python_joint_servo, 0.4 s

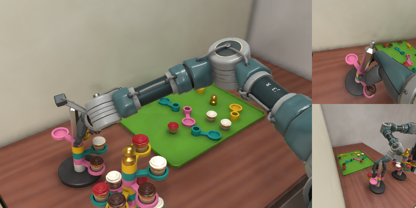R joints 96 49 -114 88 48 -69 132, 677 -319 136, 40 13 -91, 33 -94 1, 26, tips 15 26 124, 23 67 125, 6 67 125, -10 43 56, -22 42 51. Torso joints 693. Base. Camera 228 339 778, 26 -79 -56, -94 -34 4
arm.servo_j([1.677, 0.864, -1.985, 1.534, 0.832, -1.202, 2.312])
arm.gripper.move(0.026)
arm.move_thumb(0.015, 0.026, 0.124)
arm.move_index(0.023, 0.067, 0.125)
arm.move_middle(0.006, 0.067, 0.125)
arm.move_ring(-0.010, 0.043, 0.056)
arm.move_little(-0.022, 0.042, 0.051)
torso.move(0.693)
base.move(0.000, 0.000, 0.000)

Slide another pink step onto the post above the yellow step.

arm.servo_j([1.668, 0.861, -1.985, 1.530, 0.826, -1.198, 2.317])
arm.gripper.move(0.011)
arm.move_thumb(0.016, 0.039, 0.121)
arm.move_index(0.022, 0.059, 0.123)
arm.move_middle(0.006, 0.061, 0.123)
arm.move_little(-0.021, 0.041, 0.051)
